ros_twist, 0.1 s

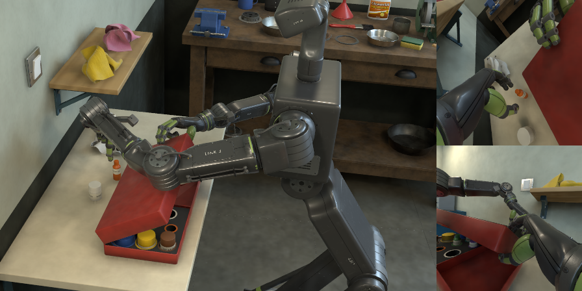R 407 -48 967, 30 78 -55, 71 20 67, 58, tips 15 10 125, 23 83 125, 6 83 125, -10 40 66, -21 39 60. L 573 6 957, 0 0 -100, -6 100 0, 42, tips 15 -18 124, 24 -75 125, 6 -76 125, -10 -40 66, -21 -39 60. Base. Camera 37 1476 1965, 12 -84 -53, -98 -17 5

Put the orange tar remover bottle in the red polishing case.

right_twist: {linear: {x: 0.000, y: 0.000, z: 0.000}, angular: {x: 0.00, y: 0.00, z: 0.00}}
right_gripper: {position: 0.056}
right_thumb: {thumb_x: 0.000, thumb_y: 0.000, thumb_z: 0.000}
right_index: {index_x: 0.000, index_y: 0.000, index_z: 0.000}
right_middle: {middle_x: 0.000, middle_y: 0.000, middle_z: 0.000}
right_ring: {ring_x: 0.000, ring_y: 0.000, ring_z: 0.000}
right_little: {little_x: 0.000, little_y: 0.000, little_z: 0.000}
left_twist: {linear: {x: 0.000, y: 0.000, z: 0.000}, angular: {x: 0.00, y: 0.00, z: 0.00}}
left_gripper: {position: 0.043}
left_thumb: {thumb_x: 0.001, thumb_y: 0.012, thumb_z: 0.000}
left_index: {index_x: 0.000, index_y: 0.000, index_z: 0.000}
left_middle: {middle_x: 0.000, middle_y: 0.000, middle_z: 0.000}
left_ring: {ring_x: 0.000, ring_y: 0.000, ring_z: 0.000}
left_little: {little_x: 0.000, little_y: 0.000, little_z: 0.000}
cmd_vel: {linear: {x: 0.000, y: 0.000}, angular: {z: 0.00}}
